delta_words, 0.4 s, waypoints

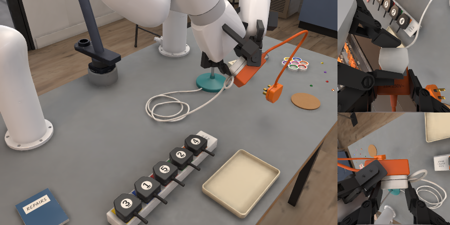R 153 361 671, 47 85 25, -70 53 -48, 47. L 202 370 683, -8 75 -65, -3 65 76, 55. Camera 593, 1 62 79, 100 -1 0

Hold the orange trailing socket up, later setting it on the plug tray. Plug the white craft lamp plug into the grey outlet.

R left 6 up 4 away 4 tipleft 1 close 9 L left 2 up 2 near 1 tipaway 0 close 10
